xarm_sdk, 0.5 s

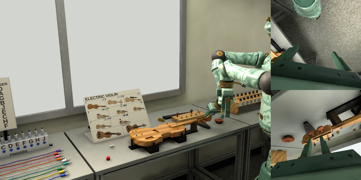R 424 -187 106, 44 -55 -71, 85 51 14, 27. L 380 221 269, 0 0 -100, 0 100 0, 110. Base. Camera 576 1511 684, 19 -95 -23, -98 -19 -3
right.set_servo_cartesian([424.4, -187.2, 105.9, 168.9, 43.9, 113.1])
right.set_gripper_position(212)
left.set_servo_cartesian([380.1, 220.7, 269.5, -179.9, 0.0, -180.0])
left.set_gripper_position(850)
base.move(0.0, 0.0, 0.0)

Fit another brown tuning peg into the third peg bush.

right.set_servo_cartesian([471.0, -222.7, 121.0, 139.9, 29.8, 69.1])
right.set_gripper_position(266)
left.set_servo_cartesian([380.2, 220.4, 269.4, -180.0, 0.0, -180.0])
